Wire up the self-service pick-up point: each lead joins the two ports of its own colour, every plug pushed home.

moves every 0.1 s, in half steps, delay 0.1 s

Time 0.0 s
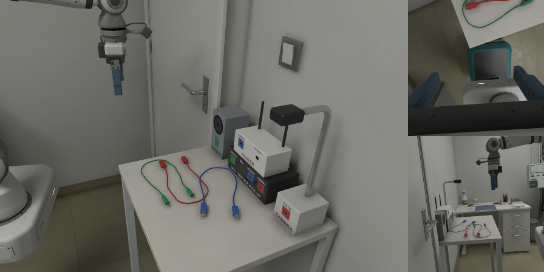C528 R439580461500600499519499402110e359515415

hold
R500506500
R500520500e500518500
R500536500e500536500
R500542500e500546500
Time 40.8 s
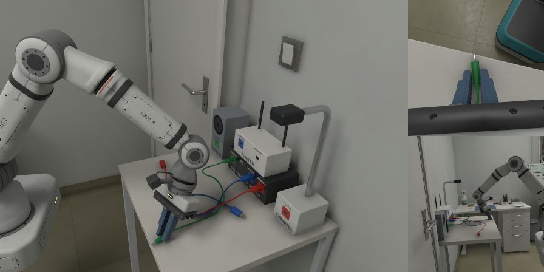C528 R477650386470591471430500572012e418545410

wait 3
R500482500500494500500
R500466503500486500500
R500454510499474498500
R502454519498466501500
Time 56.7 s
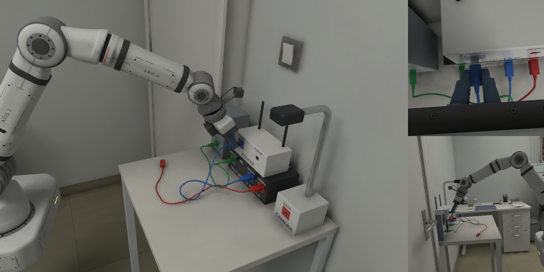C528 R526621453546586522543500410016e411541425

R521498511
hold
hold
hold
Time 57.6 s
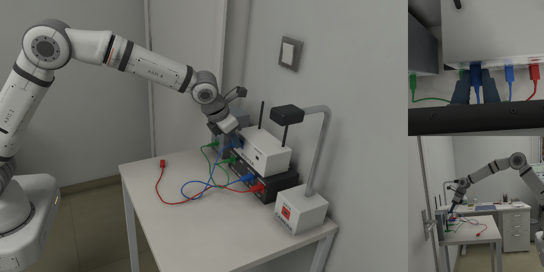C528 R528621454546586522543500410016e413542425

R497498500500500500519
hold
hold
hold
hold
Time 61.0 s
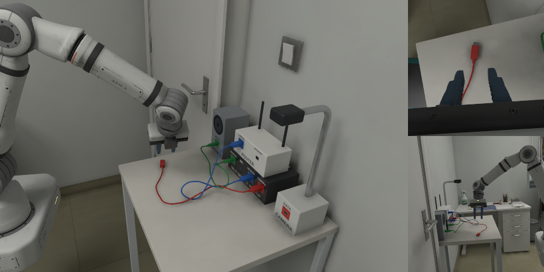C528 R472629455485587548595500530035e399534419

hold
hold
R496510508500504500500
R492524516500508500500
R488542527500514500500
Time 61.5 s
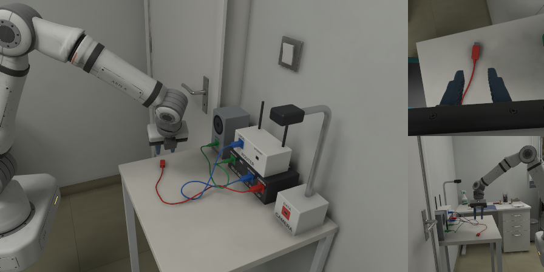C528 R471630456485587548596500530035e399534420

R485556534500518500500
R486562538500520500500
R488560537500518500500
R493552530500514500500
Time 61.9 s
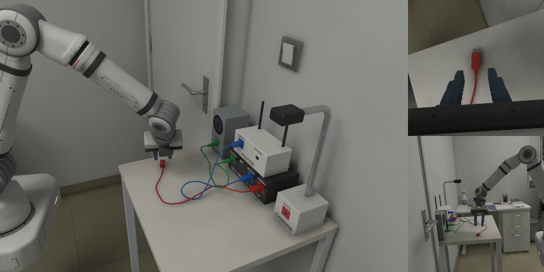C528 R469641462491587549598500518035e400534422

R495540524500508500500
R498528517
R498516511
R501506504
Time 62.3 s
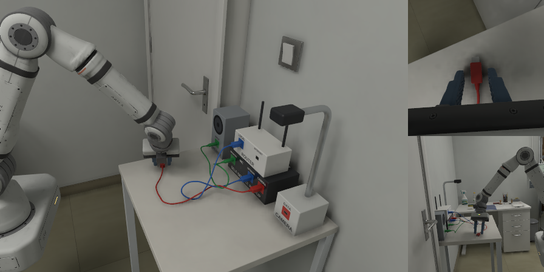C528 R468650468494587550599500512035e403536425

R500502500
hold
R500500500500500500465
hold
hold
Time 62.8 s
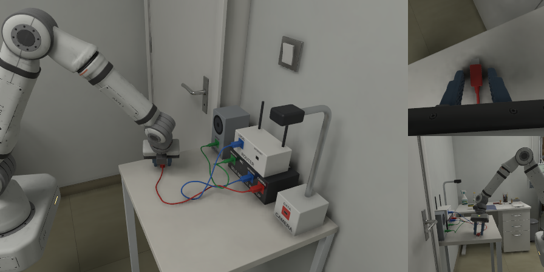C528 R468651468494587550599500512035e404537425

hold
hold
hold
hold
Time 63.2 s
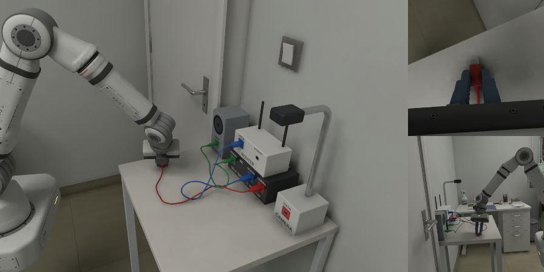C528 R468651468494587550599500512016e404537425

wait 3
R500482497500504500500
R504460495500508500500
R514436482500516500500
R530422467500526500500
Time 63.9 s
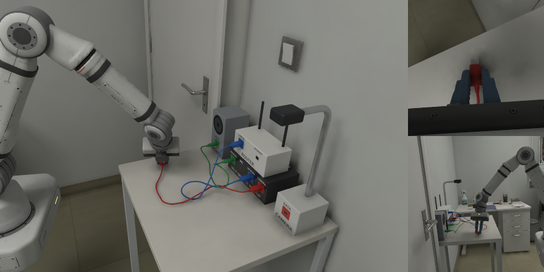C528 R468647468496587550600500509016e401535424

R544424449501532502500
R557436436500532500500
R567452429500532500500
R569462425500532500500
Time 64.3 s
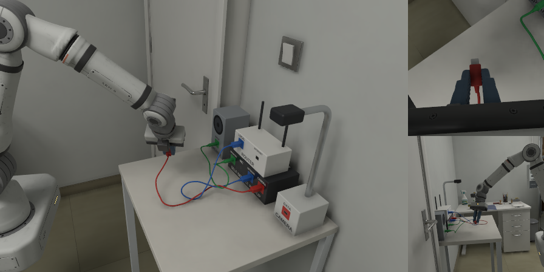C528 R477632458506586550599500488016e395532420

R570472424500532500500
R573478421500532500500
R575484420500532500500
R575488420500532497500
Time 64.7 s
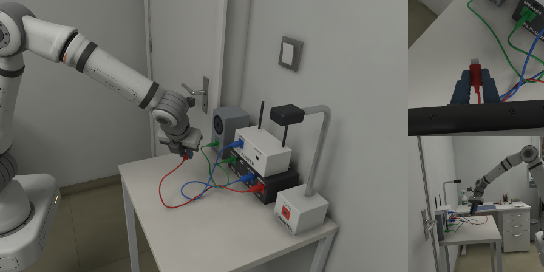C528 R492626442517586547594501465016e398533415

R573494421500534497500
R576498422500534500500
R576502422500534500500
R578508421499532498500
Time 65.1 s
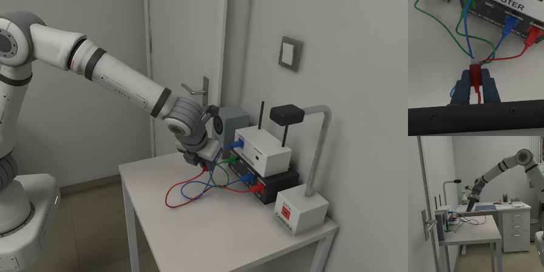C528 R507624425528586542583501444016e405537410

R576512422499532498500
R577518423500534500500
R575526427500534500500
R575534433500532497500
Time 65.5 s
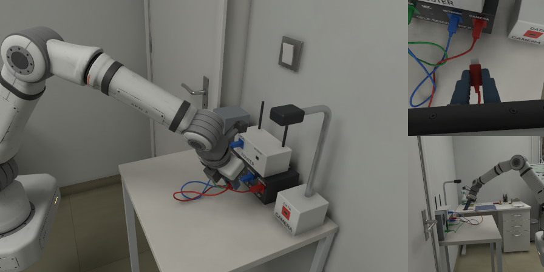C528 R524627408537586534567501426016e416544405

R569548442500530497500
R560556454499530498500
R541550474499522498500
R521536491500512500500
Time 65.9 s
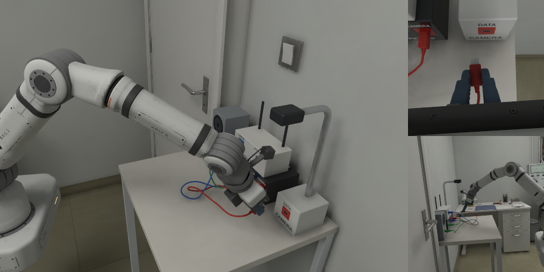C528 R538636396544586525548500412016e427553400

R507518500
hold
hold
hold
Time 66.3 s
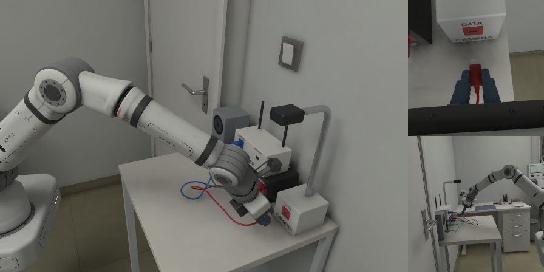C528 R541641394546586523544500410016e430556400

hold
R509500506
R519502508
R527504512499500498500
R530502513
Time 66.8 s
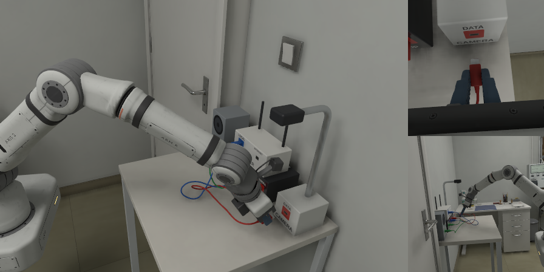C528 R543641395545586523544501410016e431558400

R528500511
R523500510
R518500511
R517498509
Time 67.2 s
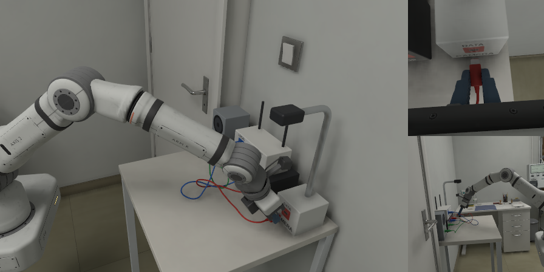C528 R548642397546586522544500410016e435562401

R519498508
R519500508
R520498510
R521498511
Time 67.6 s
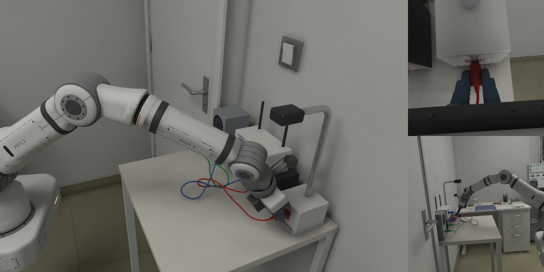C528 R552642399546586522544500410016e437565402

R518498511
R513498508502500496500
hold
hold
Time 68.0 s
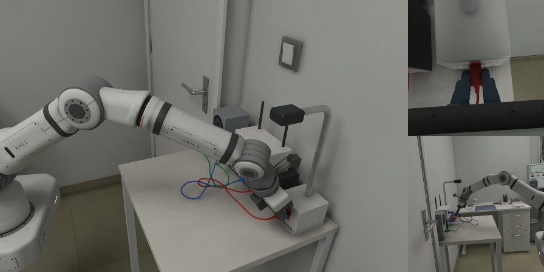C528 R553642400545587522543500410016e439567402

R505498504
R497498500
hold
R497498500
hold
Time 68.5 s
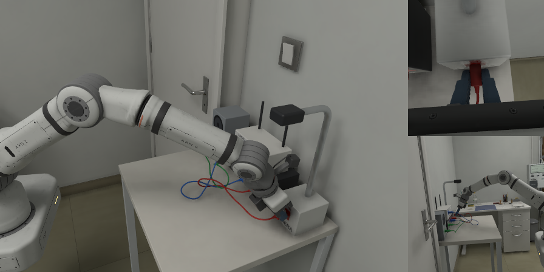C528 R553642400546586522543500410016e438565402

hold
R497498500500500500519
hold
hold
hold
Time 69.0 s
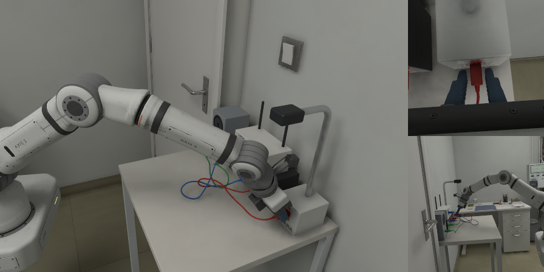C528 R553642400546586522543500410031e438565402

hold
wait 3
R488486494
R476472488500500500540
R456450478500500500540
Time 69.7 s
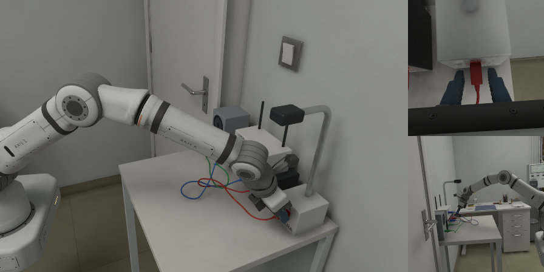C528 R552641400546586522543500410035e437564402

R440438470500500500540
R426434466500500500540
R421442462500498500540
R423450461500498500540
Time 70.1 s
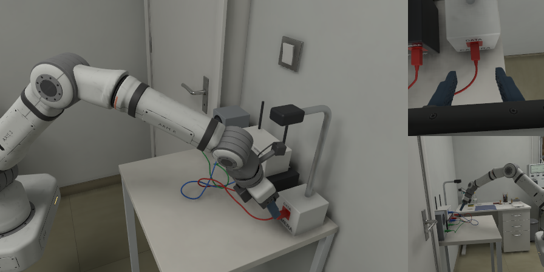C528 R541629394547586522543500410061e426553401

R427458463501500502540
R442468474
R465482484
R484494492498500501500
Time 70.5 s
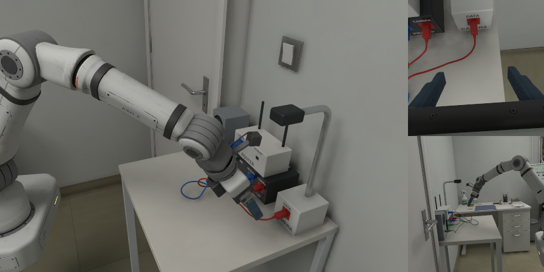C528 R526620387547585523544500410097e413543399

hold
hold
hold
hold
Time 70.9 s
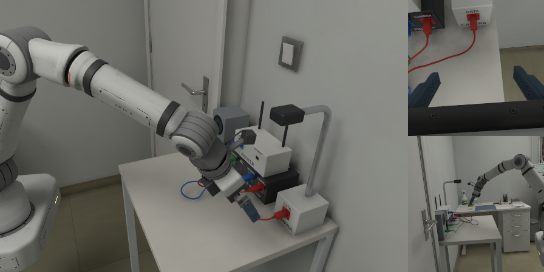C528 R524619386546586522544500410110e411542399

hold
hold
hold
hold
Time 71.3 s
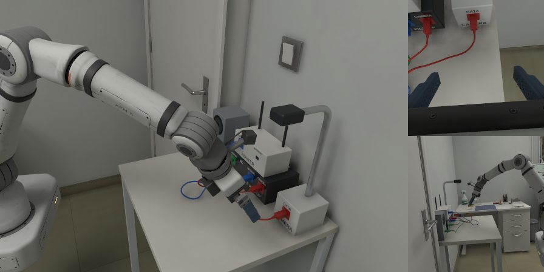C528 R524619386546586522544500410110e411542399

hold
hold
hold
hold
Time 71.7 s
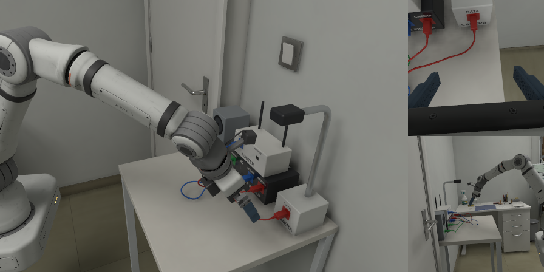C528 R524619386546586522544500410110e411542399

done
